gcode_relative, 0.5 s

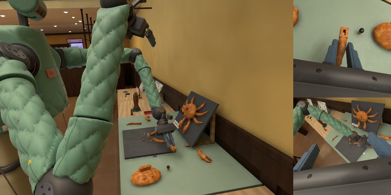R 586 -232 1520, 36 82 -45, 79 -52 -32, 110. L 739 -50 949, 18 -68 -71, -97 -24 -1, 20. Camera 527 -973 1469, 9 97 -24, 99 -11 -6

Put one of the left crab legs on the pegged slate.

T1 G91 G1 X-0.3 Y0.8 Z0.2
T2 G91 G1 X-42.7 Y107.0 Z0.5 A-0.2 B0.1 C1.4 S17.9
